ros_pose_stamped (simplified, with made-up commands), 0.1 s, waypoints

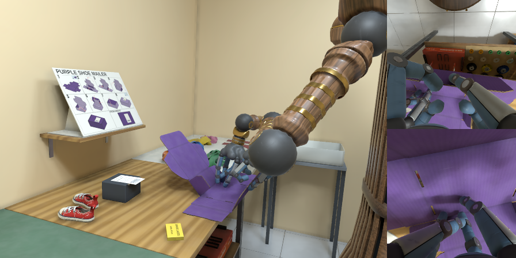R 545 -75 30, 22 12 -97, 82 52 25, 0, tips 0 29 160, 31 9 189, -1 37 190, -32 4 189. L 406 58 69, 26 -15 -95, -67 68 -29, 20, tips 0 5 181, 34 0 132, 0 -34 132, -34 0 132. Base. Camera 206 1184 471, 37 -91 -16, -92 -38 3
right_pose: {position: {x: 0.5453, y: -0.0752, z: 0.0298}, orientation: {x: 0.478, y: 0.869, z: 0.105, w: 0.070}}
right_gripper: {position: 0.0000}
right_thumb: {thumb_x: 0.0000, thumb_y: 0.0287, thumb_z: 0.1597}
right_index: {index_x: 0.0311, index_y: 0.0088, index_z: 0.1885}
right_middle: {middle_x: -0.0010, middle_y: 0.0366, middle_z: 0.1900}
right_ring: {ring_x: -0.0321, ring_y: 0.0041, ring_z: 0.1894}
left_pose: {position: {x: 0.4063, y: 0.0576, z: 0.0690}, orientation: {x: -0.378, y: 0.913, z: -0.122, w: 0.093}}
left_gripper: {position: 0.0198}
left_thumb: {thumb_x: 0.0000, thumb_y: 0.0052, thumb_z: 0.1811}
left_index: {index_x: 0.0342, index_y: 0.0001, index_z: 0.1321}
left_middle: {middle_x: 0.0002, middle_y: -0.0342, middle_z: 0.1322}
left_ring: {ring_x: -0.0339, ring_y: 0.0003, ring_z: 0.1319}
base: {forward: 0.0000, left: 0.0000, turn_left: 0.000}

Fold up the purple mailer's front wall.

right_pose: {position: {x: 0.5432, y: -0.0737, z: 0.0174}, orientation: {x: 0.479, y: 0.870, z: 0.104, w: 0.060}}
right_thumb: {thumb_x: 0.0000, thumb_y: 0.0298, thumb_z: 0.1589}
right_index: {index_x: 0.0331, index_y: 0.0007, index_z: 0.1906}
right_middle: {middle_x: -0.0010, middle_y: 0.0344, middle_z: 0.1898}
right_ring: {ring_x: -0.0359, ring_y: 0.0015, ring_z: 0.1903}
left_pose: {position: {x: 0.4475, y: 0.0582, z: 0.0707}, orientation: {x: -0.382, y: 0.917, z: -0.096, w: 0.072}}
left_gripper: {position: 0.0017}
left_thumb: {thumb_x: 0.0000, thumb_y: -0.0048, thumb_z: 0.1757}
left_index: {index_x: 0.0343, index_y: 0.0001, index_z: 0.1320}
left_middle: {middle_x: 0.0003, middle_y: -0.0348, middle_z: 0.1322}
left_ring: {ring_x: -0.0341, ring_y: 0.0003, ring_z: 0.1322}
base: {forward: 0.0001, left: 0.0004, turn_left: 0.000}
